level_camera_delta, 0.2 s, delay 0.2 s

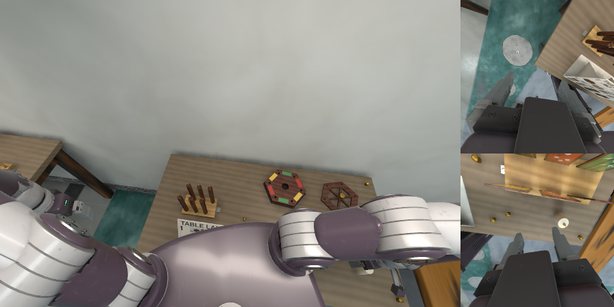R 477 815 80, 0 100 0, 98 0 21, 60. L -481 608 174, 1 100 -1, 98 -1 21, 94. Base. Camera 1015, 0 83 56, 100 0 0

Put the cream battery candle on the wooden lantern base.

R523504488499500499500 L499501500 B500500500
